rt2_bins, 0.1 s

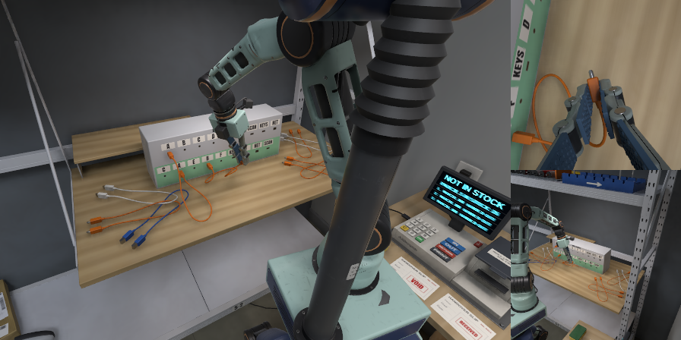R 467 113 104, 13 -32 -94, -79 -60 9, 12. Camera -280 349 583, 78 -29 -56, -33 -94 4

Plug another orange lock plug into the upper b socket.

0 129 140 131 129 129 150 255
